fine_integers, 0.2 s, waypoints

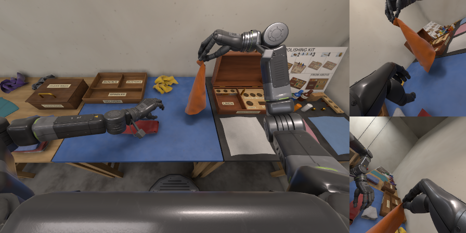R 521 -109 381, 11 66 -74, 13 73 67, 0, tips 13 38 126, 21 49 125, 5 53 127, -12 47 122, -28 49 110. L 430 84 146, 38 -32 -87, -66 56 -50, 39, tips 15 -19 125, 21 -74 126, 4 -74 126, -13 -74 121, -27 -77 109. Base. Head 0 54. Camera 67 0 624, 58 0 -82, 0 -100 0
52093,-10905,38142,2522,28676,11051,0,1276,3797,12585,2059,4937,12532,495,5308,12720,-1250,4707,12194,-2803,4851,10963,42996,8383,14619,-11999,25814,-6896,3939,1491,-1949,12466,2109,-7364,12581,372,-7411,12566,-1267,-7419,12124,-2741,-7692,10937,0,0,0,1,9506

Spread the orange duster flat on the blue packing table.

52096,-10898,38146,2519,28678,11051,0,1735,6412,11542,2021,3730,12003,415,4418,12231,-1246,4751,12186,-2795,4847,10963,42987,8386,14622,-12002,25814,-6896,3908,1481,-1976,12462,2113,-7379,12588,373,-7406,12570,-1271,-7427,12123,-2733,-7693,10938,-15,-8,-1,3,9501
